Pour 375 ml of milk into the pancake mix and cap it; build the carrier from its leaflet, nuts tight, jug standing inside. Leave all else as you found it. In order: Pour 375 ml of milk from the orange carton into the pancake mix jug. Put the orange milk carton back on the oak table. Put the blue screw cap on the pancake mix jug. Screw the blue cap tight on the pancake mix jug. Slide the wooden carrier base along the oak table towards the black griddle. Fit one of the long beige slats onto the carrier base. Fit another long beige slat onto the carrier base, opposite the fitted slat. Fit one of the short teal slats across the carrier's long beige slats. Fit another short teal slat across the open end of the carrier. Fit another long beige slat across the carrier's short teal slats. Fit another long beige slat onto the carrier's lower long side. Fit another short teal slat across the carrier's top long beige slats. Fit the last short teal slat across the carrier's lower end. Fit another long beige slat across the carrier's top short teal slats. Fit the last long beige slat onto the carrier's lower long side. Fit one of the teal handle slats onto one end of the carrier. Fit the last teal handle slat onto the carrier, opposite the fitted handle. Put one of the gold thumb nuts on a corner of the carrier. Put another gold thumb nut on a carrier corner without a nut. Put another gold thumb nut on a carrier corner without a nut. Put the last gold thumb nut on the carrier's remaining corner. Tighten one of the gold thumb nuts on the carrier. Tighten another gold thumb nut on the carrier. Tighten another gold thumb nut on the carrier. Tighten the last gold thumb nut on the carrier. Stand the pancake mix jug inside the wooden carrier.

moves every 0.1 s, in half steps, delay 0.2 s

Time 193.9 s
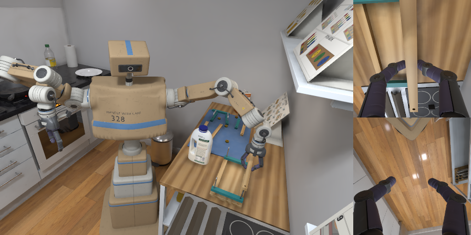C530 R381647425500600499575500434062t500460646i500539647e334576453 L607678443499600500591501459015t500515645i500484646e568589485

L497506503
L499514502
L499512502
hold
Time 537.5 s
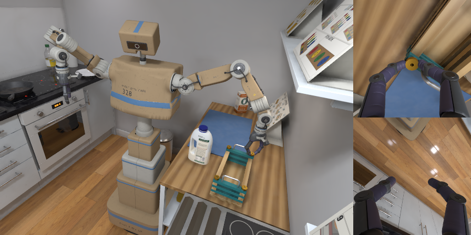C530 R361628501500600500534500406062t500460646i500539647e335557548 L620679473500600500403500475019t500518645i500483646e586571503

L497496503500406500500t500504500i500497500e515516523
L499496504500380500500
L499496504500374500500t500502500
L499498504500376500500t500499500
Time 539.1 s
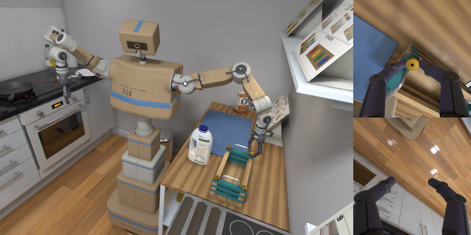C530 R361628501500600500534500406062t500460646i500539647e334557548 L621678473500600500528500404022t500521646i500482647e590578511

L499496502498610499500t500488496i500517493
L499496502498612499500t500488496i500518493e490486487
L497496503500612500500
L497496503500612500500
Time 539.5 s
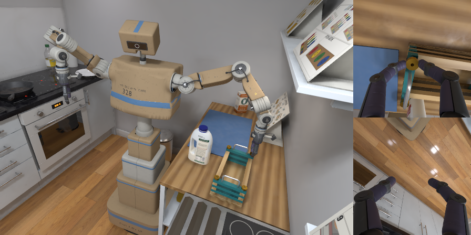C530 R361628501500600500534500406062t500460646i500539647e335557548 L621678473500600500468500405019t500519646i500483646e589575509

L497496503500614500500
L497496503500608500500
L497496503499570502500
L497496503499528502500
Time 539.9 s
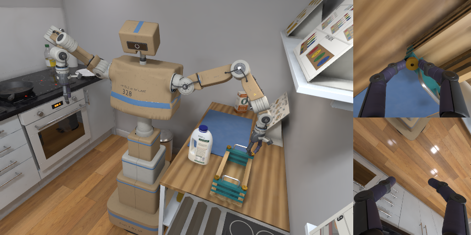C530 R361628501499600500534500406062t500460646i500539647e335557548 L621679473500600500410500456019t500518646i500483647e587572505

hold
hold
Lt500492497i500514495
L497496503500490500500t500497499i500505498
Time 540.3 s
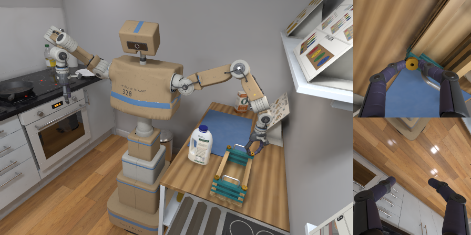C530 R361628501500600500534500406062t500460646i500539647e335557548 L620679473500600500403500476019t500518646i500483647e586571503

L497496503500448500500t500501500i500499500
L497496503500404500500t500503500i500497500
L500496503500382500500t500504500i500497500e516520524
L500496503500378500500
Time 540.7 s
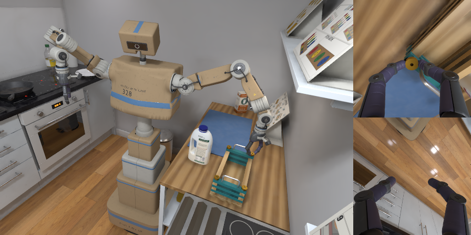C530 R361628501500600500534500406062t500460646i500539647e335557548 L620678473500600500412500453022t500519646i500481647e586571504

L499498502500376500500
L497498503501384498500i500499500
L499498502501424498500
L500496503500468500500
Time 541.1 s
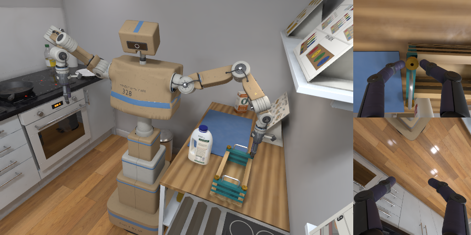C530 R361628501500600500534500406062t500460646i500539647e335557548 L620678473500600499478499403027t500522646i500478647e589575509

hold
hold
L497498503500466500500t500496500i500506499
L499498502500436500500
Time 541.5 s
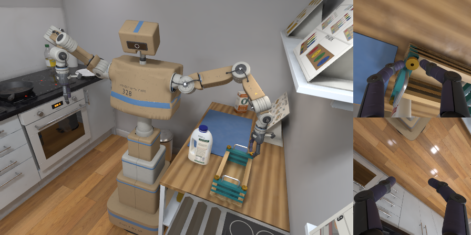C530 R361628501500600500534500406062t500460646i500539647e335557548 L621678473500600500501500400028t500522646i500478647e590576510

L499498502500450500500i500506500
L499496502501488498500t500500501i500501500
L497496503501544498500t500496499i500507498
L497496503500590500500t500491496i500514494
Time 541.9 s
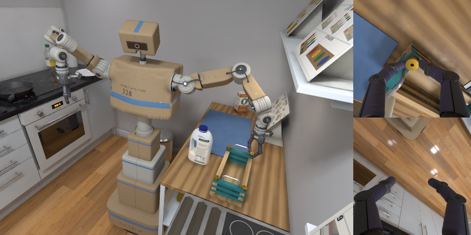C530 R361628501500600500534500406062t500460646i500539647e335557548 L621679473500600500531500405022t500520646i500481647e590578511

L499496502500612500500t500488495i500518492e492486488
L499496502500614500500i500517493
L499496502499616502500t500488496i500518493
L499496502499618502500
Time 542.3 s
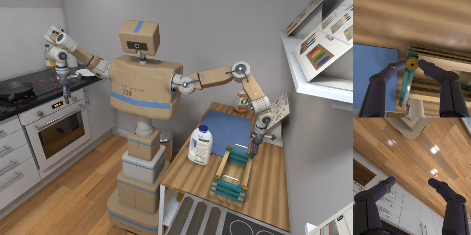C530 R361628501500600500534500406062t500460646i500539647e335557548 L620679473500600501471501404019t500519645i500483646e589576509

L497496503499616502500
L497496503498608499500
L497496503498568499500
L497494503500528500500
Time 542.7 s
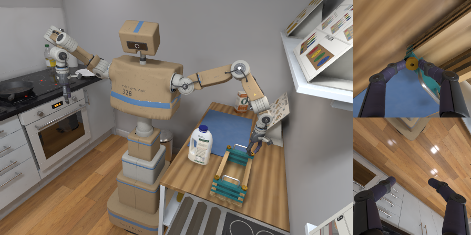C530 R361628501500600500534500406062t500460646i500539647e335557548 L620679473500600500410500456019t500518646i500483646e587572505

hold
L499496502
hold
Lt500492497i500514495
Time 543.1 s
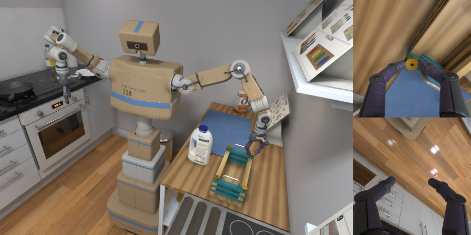C530 R361628501500600500534500406062t500460646i500539647e335557548 L620679473500600500403500476019t500518646i500482646e586571503

Lt500497499i500505499
L499496502499490502500t500501500i500499500
L499496502498450499500t500503500i500497500
L497496503498406499500t500503500i500497500
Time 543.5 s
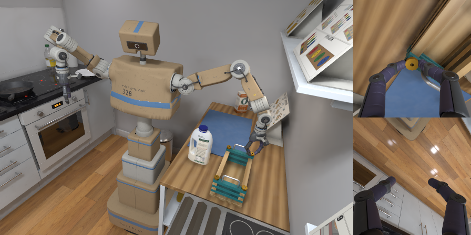C530 R361628501500600500534500406062t500460646i500539647e335557548 L620679473500600500403500475020t500519646i500482647e586571503

L499496504500380500500
L499498504500376500500e516524524
L500498503500378500500
L499496502500384500500t500501500
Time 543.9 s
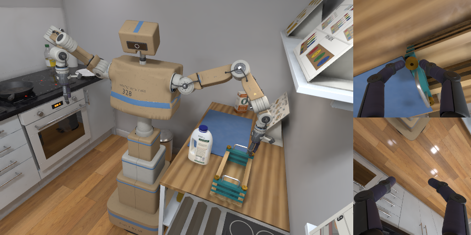C530 R361628501500600500534500406062t500460646i500539647e335557548 L620678473500600500439500421027t500522646i500479647e587573506

L497496503500424500500i500499500
L497498503500470500500
hold
hold
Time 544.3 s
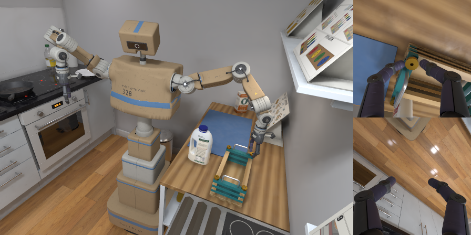C530 R361628501500600500534500406062t500460646i500539647e335557548 L620679473500600499501499400028t500523646i500478647e590576510

L499496502500466500500t500496500i500506500
L499496502500436500500
L499496502500448500500t500496500
L500496503500488500500i500501499
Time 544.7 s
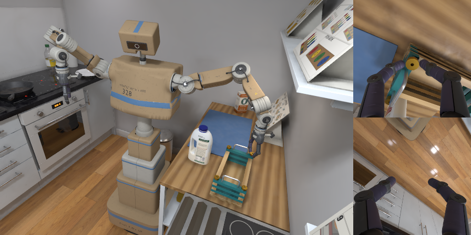C530 R361628501500600500534500406062t500460646i500539647e335557548 L620679473500600500517500401025t500521646i500480647e590577511

L499496502500544500500t500496499i500508497
L497496503500590500500t500492497i500515494
L497496503500612500500t500488495i500520492
L499496502500616500500
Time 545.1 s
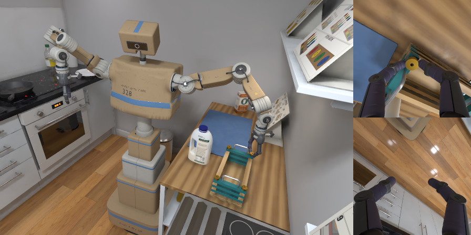C530 R361628501500600500534500406062t500460646i500539647e335557548 L620679473500600500512500401021t500519646i500481647e590577511

L499496502500614500500e492486485
L499496502500618500500
L499496502498616499500
L497496503498608499500
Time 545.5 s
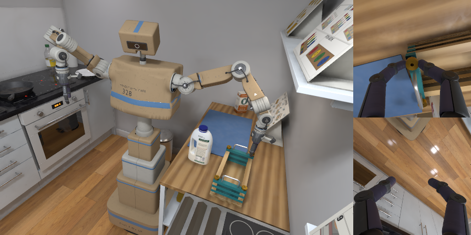C530 R361628501500600500534500406062t500460646i500539647e335557548 L620679473500600500435500424019t500518645i500483646e588574507

L497496503499568502500
L499496502499526502500
hold
L497494503500500500500
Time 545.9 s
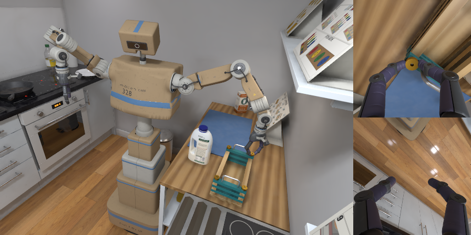C530 R361628501500600500534500406062t500460646i500539647e334557548 L620679473500600500403500475019t500518645i500482646e586571504

hold
hold
Lt500492497i500514495
L499496502500490500500t500497499i500505499
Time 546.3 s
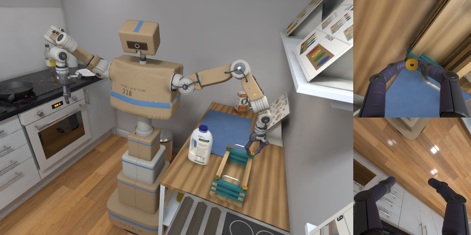C530 R361628501500600500534500406062t500460646i500539647e334557548 L620679473500600500403500476019t500518645i500482646e586571503

L499496502500450500500t500501500i500499500
L499496502498406499500t500503500i500497500
L499496504498380499500t500503500i500497500
L499498504500376500500
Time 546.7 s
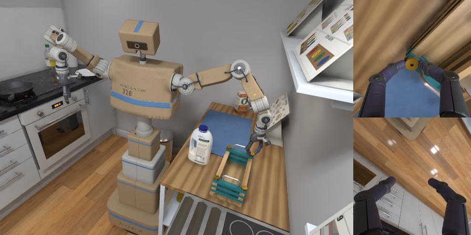C530 R361628501500600500534500406062t500460646i500539647e334557548 L620679473500600500411500454022t500519646i500481647e586571504

L499498504500376500500
L499496502500386500500i500499500e513526519
L499496502500424500500t500501500
hold
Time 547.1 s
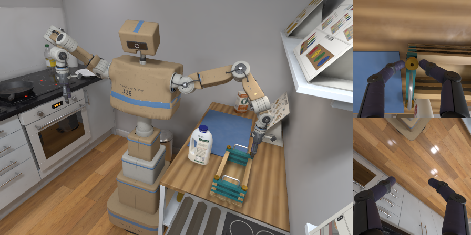C530 R361628501500600500534500406062t500460646i500539647e334557548 L621679473500600500479500402027t500522646i500479647e589575508

hold
hold
L497498503500458500500t500496501i500506500
L499498504500424500500
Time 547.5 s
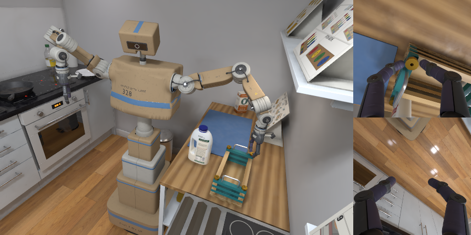C530 R361628501500600500534500406062t500460646i500539647e335557548 L620679473500600500501500400028t500522646i500478647e590577510

L499496504500438500500t500496500i500506499
L497496503500484500500t500498499i500503499
L499496502500544500500t500494498i500509497
L499496502500594500500t500489496i500515494
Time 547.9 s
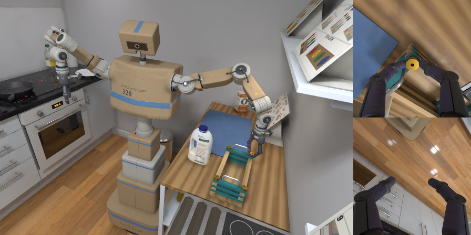C530 R361628501500600500534500406062t500460646i500539647e335557548 L620679473500600500537500407022t500520647i500482647e591579512

L499496502500616500500t500487495i500519492
L499496502500620500500
L497496503500620500500
L497496503500620500500i500519493
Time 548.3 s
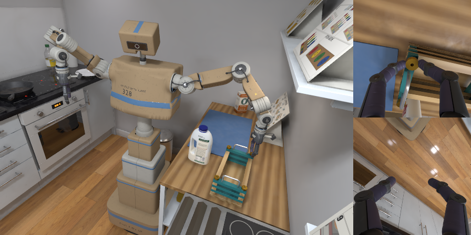C530 R361628501500600500534500406062t500460646i500539647e335557548 L620679473500600500475500403019t500518646i500483647e589576509

L497496503499618502500e490486484
L497496503499612502500
L497496503498570499500
L497496503498530499500
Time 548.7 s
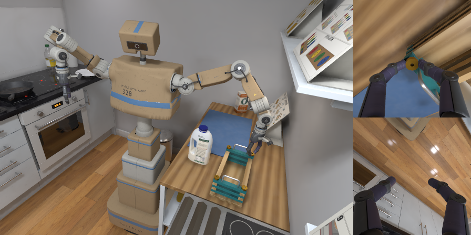C530 R361628501500600500534500406062t500460646i500539647e335557548 L620679473500600500411500455019t500518646i500483647e587572505

hold
hold
L499496502500498500500t500491497i500515495
L499496502500488500500t500497499i500505498
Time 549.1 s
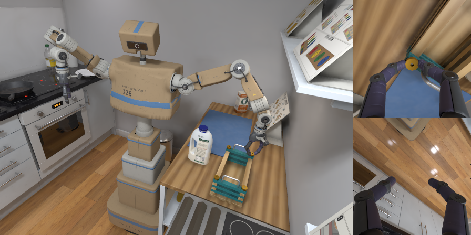C530 R361628501500600500534500406062t500460646i500539647e335557548 L620679473500600500403500476019t500518646i500482647e586571504

L497496503500448500500t500501500i500499500
L497496503500406500500t500503500i500497500
L500496503500382500500t500504500i500496500
L500496503500378500500
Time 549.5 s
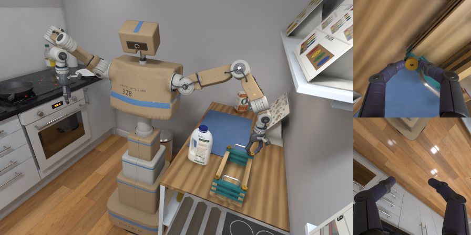C530 R361628501500600500534500406062t500460646i500539647e335557548 L620679473500600500412500453022t500519646i500481647e586571504

L500498503500378500500
L497498503500382500500e515524520
L497496503500424500500
L499496502
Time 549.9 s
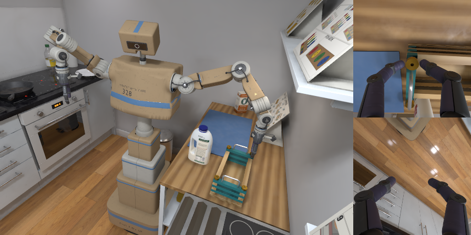C530 R361628501500600500534500406062t500460646i500539647e335557548 L620679473500600500479500402028t500522646i500477647e589575508

hold
hold
L499496504500456500500t500495500i500506499
L499496504500418500500
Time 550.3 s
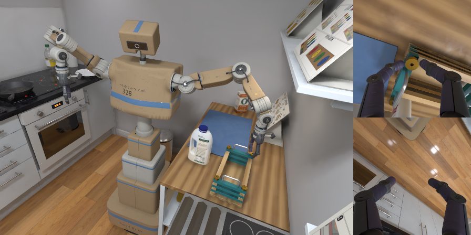C530 R361628501500600500534500406062t500460646i500539647e334557548 L620679473500600500501500400029t500523646i500477647e590577510

L499498502500434500500
L499498502500482500500t500501500i500502500
L499496502500544500500t500496498i500506498
L497496503500594500500t500491497i500513496
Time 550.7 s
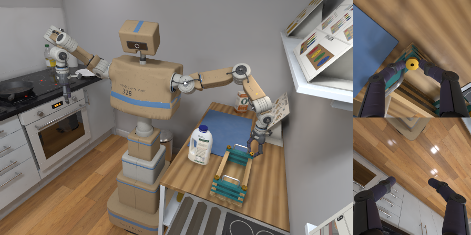C530 R361628501500600500534500406062t500460646i500539647e334557548 L620679473500600500540500408022t500519646i500481647e591579511

L499498504498616499500t500487495i500518493
L499496502498622499500
L500496503500622500500i500517493e490486484
L499496502500624500500
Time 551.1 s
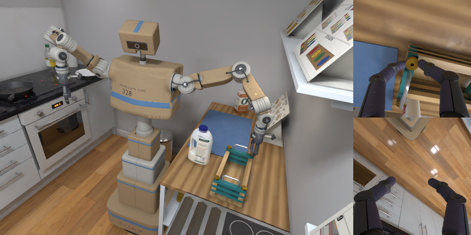C530 R361628501500600500534500406062t500460646i500539647e335557548 L620679473500600500477500403019t500518646i500483646e589576509

L499496502499620502500
L499496502499614502500
L499496502498572499500
L497496503498528499500
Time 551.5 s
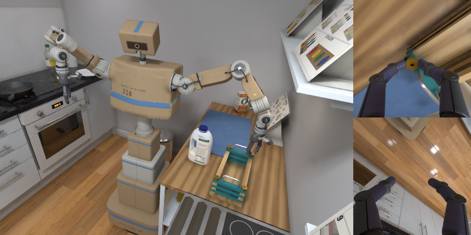C530 R361628501500600500534500406062t500460646i500539647e335557548 L620679473500600500410500455019t500518645i500483646e587573505

hold
hold
L499496502500498500500t500491497i500513495
L499496502500490500500t500497499i500505499
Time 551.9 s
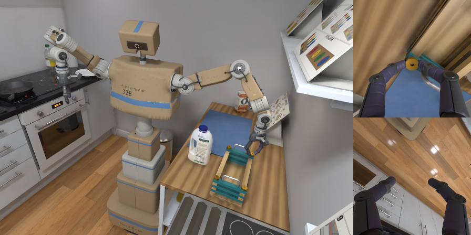C530 R361628501500600500534500406062t500460646i500539647e335557548 L620679473500600500403500476019t500518645i500483646e586571504

L499496502500450500500t500501500i500499500
L499496502500404500500t500503500i500497500
L499496502500378500500t500503500
L499496504500378500500
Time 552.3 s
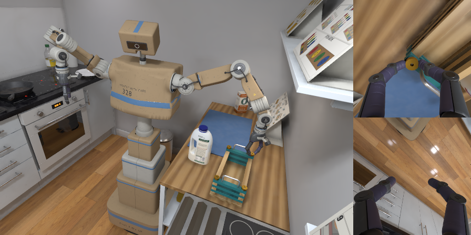C530 R361628501500600500534500406062t500460646i500539647e335557548 L620679473500600500411500454022t500519646i500481647e586572504

L499496504500376500500
L497498503500384500500i500499500e515524520
L497498503500426500500
Lt500501500
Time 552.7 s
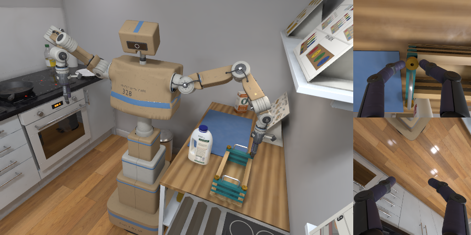C530 R361628501500600500534500406062t500460646i500539647e335557548 L620679473500600500478500402026t500522646i500479646e589575508

Li500499500
L499496502
L499496502500494500500t500496500i500505500
L499496502500462500500i500505500
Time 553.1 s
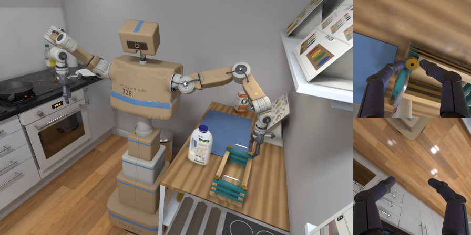C530 R361628501500600500534500406062t500460646i500539647e334557548 L620679473500600500501500400028t500523646i500478646e590577510

L499498502500432500500
L500498503500446500500t500499500i500503499
L500498503500488500500t500495498i500509497
L497496503500544500500t500491497i500515494
